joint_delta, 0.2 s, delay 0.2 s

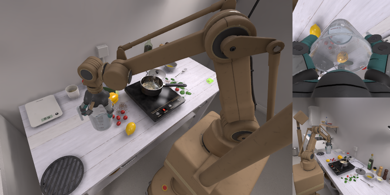R joints -39 34 122 1 89 21, 485 377 240, 1 2 -100, 95 32 2, 108, tips 0 -65 119, 56 32 119, -56 32 119. Torso joints 198. Camera 56 505 755, 49 -49 -72, -63 -77 9

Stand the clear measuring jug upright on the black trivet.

R463520490494499537485t500525498i468482493m532481494
